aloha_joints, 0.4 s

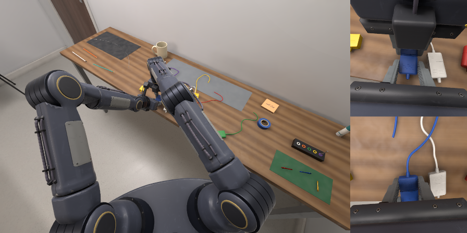R joints -26 85 -44 30 24 77 49, 658 -24 33, -3 -2 -100, -63 -78 3, 38. L joints -6 59 4 92 -30 -7 -8, 625 4 37, 56 -46 -69, -63 -77 0, 38. Torso joints 527. Camera 45 -11 710, 56 -9 -82, -16 -99 0
[-0.103, 1.022, 0.074, 1.603, -0.519, -0.120, -0.141, 0.34, -0.451, 1.486, -0.761, 0.529, 0.427, 1.346, 0.861, 0.34, 0.527]

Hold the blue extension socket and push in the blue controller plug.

[-0.102, 1.032, 0.078, 1.590, -0.520, -0.134, -0.142, 0.24, -0.459, 1.481, -0.748, 0.544, 0.439, 1.354, 0.859, 0.24, 0.527]
